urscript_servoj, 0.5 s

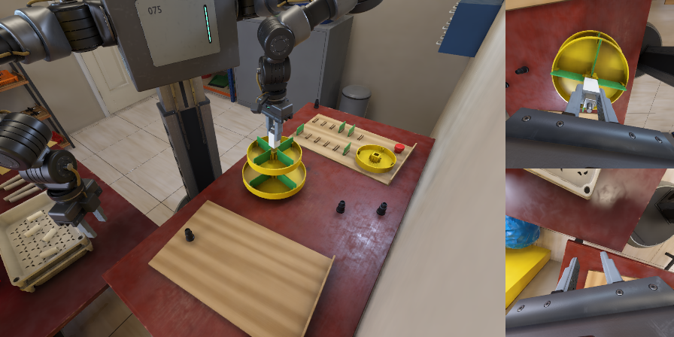R joints 93 63 -118 121 -66 -12 -89, 385 -405 140, 0 0 -100, -81 59 0, 40. L joints 101 20 -115 132 -67 -6 117, 380 154 208, 1 0 -100, -99 -16 -1, 26. Torso joints 792. Base. Camera 938 -217 679, -65 34 -68, 50 87 -5
servoj([1.6146, 1.0964, -2.0678, 2.1161, -1.1589, -0.2172, -1.5450]) # right
rq_move(163) # right
servoj([1.7708, 0.3449, -2.0072, 2.2983, -1.1734, -0.1057, 2.0490]) # left
rq_move(195) # left
set_torso([0.792])
set_base([0.000, 0.000, 0.0000])

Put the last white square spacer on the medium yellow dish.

servoj([1.7398, 0.3360, -2.0384, 2.2765, -1.1538, -0.1469, 2.0287]) # left
rq_move(158) # left
set_base([0.000, 0.000, 0.0001])
